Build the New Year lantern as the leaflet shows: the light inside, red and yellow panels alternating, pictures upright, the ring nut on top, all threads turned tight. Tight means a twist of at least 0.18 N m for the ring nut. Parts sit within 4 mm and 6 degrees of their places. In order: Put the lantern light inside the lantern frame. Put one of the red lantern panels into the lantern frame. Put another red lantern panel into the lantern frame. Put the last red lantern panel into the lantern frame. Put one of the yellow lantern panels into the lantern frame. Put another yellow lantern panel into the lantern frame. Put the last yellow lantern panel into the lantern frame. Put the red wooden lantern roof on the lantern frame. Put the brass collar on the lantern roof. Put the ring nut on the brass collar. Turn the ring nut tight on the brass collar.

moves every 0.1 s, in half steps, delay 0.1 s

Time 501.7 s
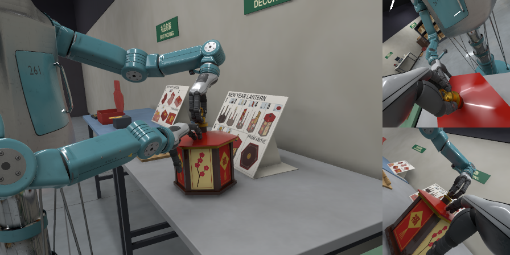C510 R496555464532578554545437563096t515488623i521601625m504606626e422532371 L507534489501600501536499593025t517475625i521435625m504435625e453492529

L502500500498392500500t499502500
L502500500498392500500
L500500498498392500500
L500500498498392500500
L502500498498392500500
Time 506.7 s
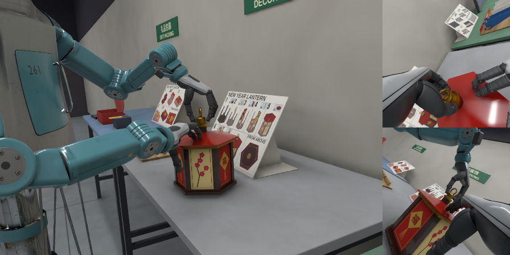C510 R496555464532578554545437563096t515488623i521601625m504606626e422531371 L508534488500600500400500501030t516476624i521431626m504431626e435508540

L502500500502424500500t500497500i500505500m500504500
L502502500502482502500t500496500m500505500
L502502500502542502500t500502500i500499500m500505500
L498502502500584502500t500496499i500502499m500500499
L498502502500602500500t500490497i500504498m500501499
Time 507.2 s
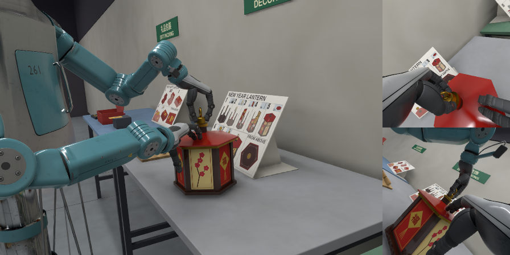C510 R496555464532578554545437563096t515488623i521601625m504606626e422531371 L508534488500600500406500465022t516473625i521436626m504435626e438511531

L500500500500610500500t500485496i500509497m500502498
L500502500500610500500
L500500502498608500500m500503499
L502500502498608502500
L502500502498610502500
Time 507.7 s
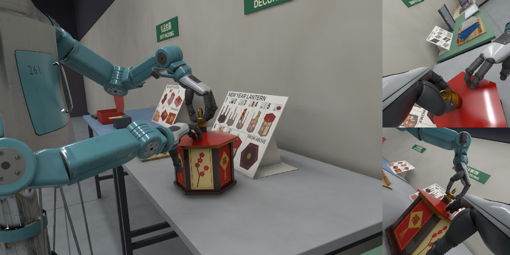C510 R496555464532578554545437563096t515488623i521601625m504606626e422531371 L507535488500600501422500563020t516471624i522437625m504435625e435501547

L502500502498610500500
L502500500498610500500
L502500500500610500500
L504500500500610500500
L504500498498608500500t500491498i499506499
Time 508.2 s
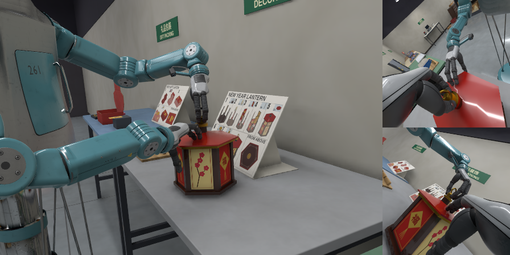C510 R496555464532578554545437563096t515488623i521601625m504606626e421531371 L507535489500600501498499600019t516471624i522437625m504436625e445496539

L502498498498598502500t500497500i500502500m500501500
L502498498500578502500t500501500i500499500m500499500
L502500496500520500500t499501500m500498500
L500500496500460500500t499501500i500498500m500497500
L500500500500418500500t498501500i500497500m500497500
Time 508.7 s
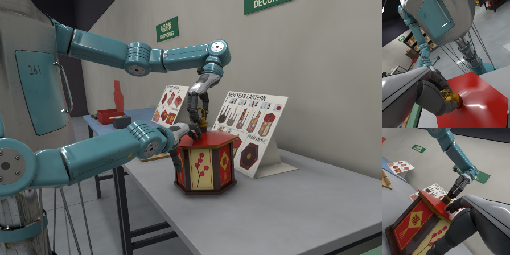C510 R496555464532578555545437563096t515488623i521601625m504606626e421531371 L507534489500600500561500579023t517473625i522436625m504435625e458487522

L500500500500400500500t499504499i500495500m500495500
L500500498500392500500i500495500e428540583
L500500498498390500500t500504500i500496500m500496500
L500500500498392500500
L502500500498392500500
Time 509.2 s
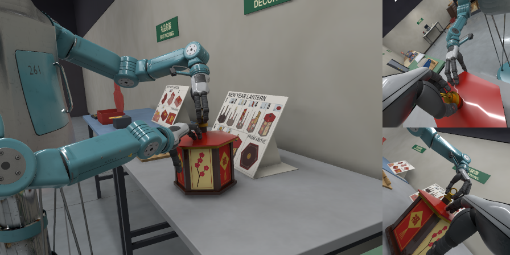C510 R496555464532578555545437563096t515488623i521601625m504606626e422531371 L507535488500600501479499598033t515477624i522430625m504429625e442497542

L502500498498392498500i499499500
L502500498498392498500
L502500500498392498500
L504502500498392500500t500496500i500502500m500502500
L504502500498390500500t500491500i500508500m500508500
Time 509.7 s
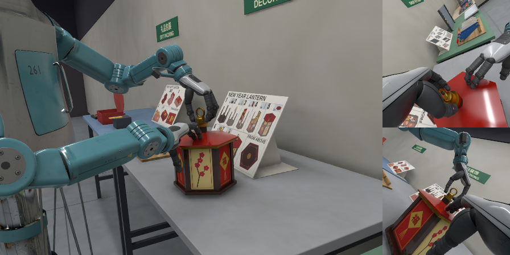C510 R496555464532578554545437563096t515488623i521601625m504606626e422531371 L507534488500600501408500539035t515479624i521428625m504428625e434503546

L502500500500392500500t500497500i500504501m500503501
L502500500502402500500t500495499i500503500m500501500
L502500500502424500500t501491497i500504498m500501499
L502502500502482502500t501485496i500508497m500505498
L500502502502542502500i500508498
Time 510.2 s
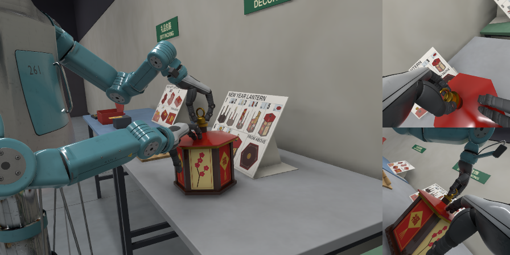C510 R496555464532578554545437563096t515488623i521601625m504606626e421531371 L508534488501600499411500454024t515472624i521434625m504432625e440510530

L500500502502584500500
L500500502500602500500
L500500502500608502500t499489497
L502500504500610502500
L502500504498610500500
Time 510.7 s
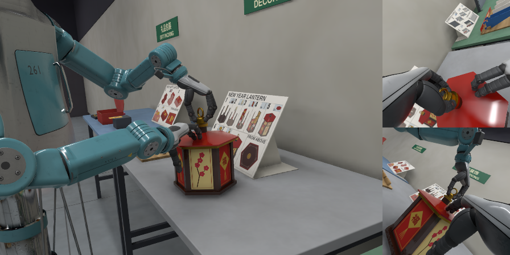C510 R496555464532578554545437563096t515488623i521601625m504606626e422531371 L507535488500600501402500519019t517469624i521436625m504435624e434506543

L502500504498610500500
L502500502498610500500
L504500502498610500500
L504500500498610500500
L504500500498610500500
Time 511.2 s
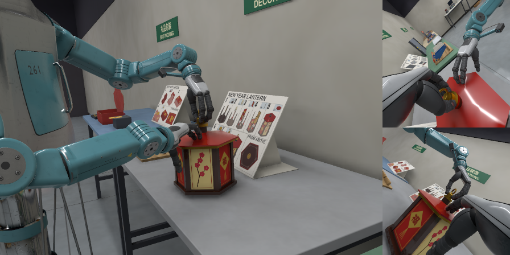C510 R496555464532578554545437563096t515488623i521601625m504606626e421531371 L507535489500600501460499592019t517469624i521436625m504435624e439497545

L504500498500610500500
L504500498500608500500t498492498i500504499m501502500
L502500498500600502500t499497500i500501500m500501500
L502498496500584502500t500501500i500499500m500499500
L502498496500550500500t500501500i500498500m500498500
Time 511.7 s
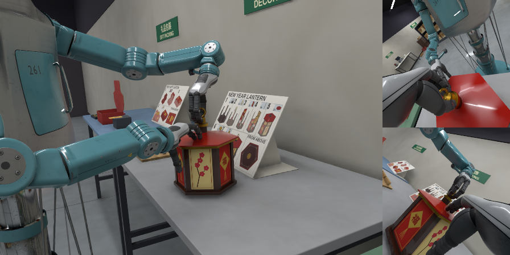C510 R496555464532578554545437563096t515488623i521601625m504606626e421531371 L507535489500600500557500582020t517471624i521436625m504435625e458486522

L500498496498520500500t499501500i500498500m500497500
L500500498t499501499i500497500m500497500
Lt499503499i500496500m500496500
Lm500498500
Lt499502500
